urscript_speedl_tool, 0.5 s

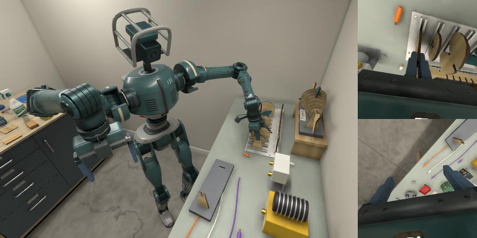R -225 378 338, 0 100 0, 89 0 45, 110. L 349 713 761, 24 96 -12, 46 0 89, 5. Base. Camera 811, -7 58 81, 99 12 0

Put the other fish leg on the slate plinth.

speedl(in_tool([0.000, 0.000, 0.000, 0.00, 0.00, 0.00]), a=5) # right
rq_move(0) # right
speedl(in_tool([-0.001, -0.058, -0.149, 0.00, 0.00, 0.00]), a=5) # left
rq_move(254) # left
set_base([0.000, 0.000, 0.000])
